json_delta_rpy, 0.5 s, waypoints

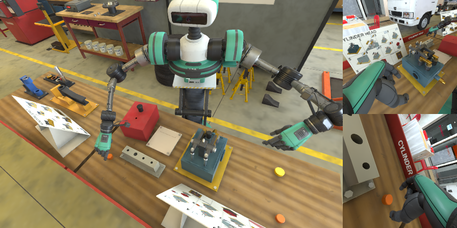R 553 -439 858, 6 -34 -94, 98 18 0, 40, tips 15 9 125, 15 84 125, 6 43 74, -10 40 66, -22 39 59. L 491 348 1040, -35 -42 -84, -77 64 0, 29, tips 15 -16 124, 15 -77 125, 6 -44 74, -10 -40 66, -21 -39 59. Base. Camera 938 73 1647, -66 -19 -73, -17 98 -10

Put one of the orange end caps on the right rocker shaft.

{"right": {"position": {"x": -0.6, "y": -0.3, "z": -37.8}, "grip": 0.19, "thumb": {"thumb_x": 0.0, "thumb_y": 15.5, "thumb_z": 0.1}, "index": {"index_x": 0.0, "index_y": -16.4, "index_z": 0.1}, "middle": {"middle_x": 0.0, "middle_y": 0.2, "middle_z": -0.7}, "ring": {"ring_x": -0.1, "ring_y": 0.0, "ring_z": 0.1}, "little": {"little_x": 0.1, "little_y": -0.6, "little_z": 0.2}}, "left": {"position": {"x": 0.1, "y": -0.3, "z": -0.2}, "thumb": {"thumb_x": -0.2, "thumb_y": 0.5, "thumb_z": 0.0}, "index": {"index_x": -0.8, "index_y": -0.5, "index_z": 0.0}, "middle": {"middle_x": 0.0, "middle_y": -0.1, "middle_z": 0.2}, "ring": {"ring_x": 0.0, "ring_y": 0.1, "ring_z": 0.0}, "little": {"little_x": 0.4, "little_y": -0.1, "little_z": -0.2}}, "base": {"forward": 0.1, "left": 0.0, "turn_left": 0.0}}
